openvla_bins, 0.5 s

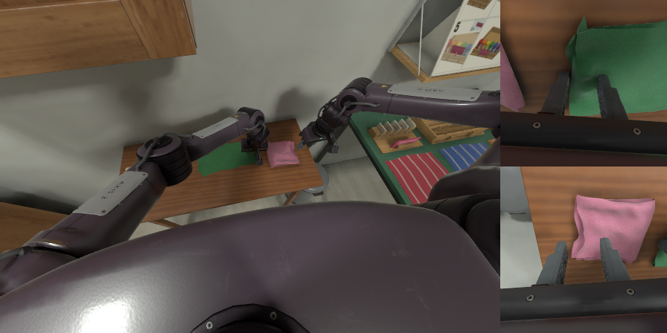R 227 -86 699, -17 34 92, -94 21 -25, 37. L 7 -72 799, -10 20 97, -99 6 -12, 32. Base. Head -12 63. Camera 1457, 0 -45 -89

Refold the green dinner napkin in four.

128 128 128 128 128 128 86 122 128 128 128 129 128 42 128 128 128 128 128
